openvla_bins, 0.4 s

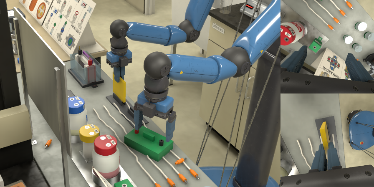R -88 -65 1856, -3 84 54, 86 -25 44, 9. L 40 110 1327, -3 84 55, 86 30 -41, 94. Base. Camera 1085, 3 -84 -55

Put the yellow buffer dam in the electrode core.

97 77 112 127 119 141 0 128 128 128 128 128 128 255 128 128 128
